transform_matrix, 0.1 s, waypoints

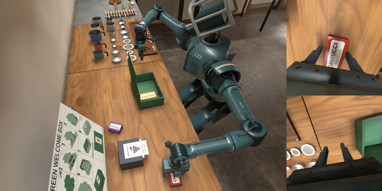R 384 -250 913, 0 -1 -100, -4 100 -1, 40. L 389 540 798, 0 0 -100, -99 11 0, 79. Base. Camera 574 838 1685, -12 -67 -73, -98 20 -2
right matrix: -0.999 -0.037 0.004 0.384 -0.037 0.999 -0.009 -0.250 -0.004 -0.009 -1.000 0.913; gripper: 0.040
left matrix: -0.107 -0.994 0.000 0.389 -0.994 0.107 -0.002 0.540 0.002 0.000 -1.000 0.798; gripper: 0.079
base: 0.000 0.000 0.000

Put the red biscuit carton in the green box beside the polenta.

right matrix: -0.999 -0.045 -0.001 0.385 -0.045 0.999 -0.007 -0.249 0.001 -0.007 -1.000 0.912
left matrix: -0.100 -0.995 0.001 0.390 -0.995 0.100 -0.002 0.540 0.002 -0.001 -1.000 0.798; gripper: 0.052
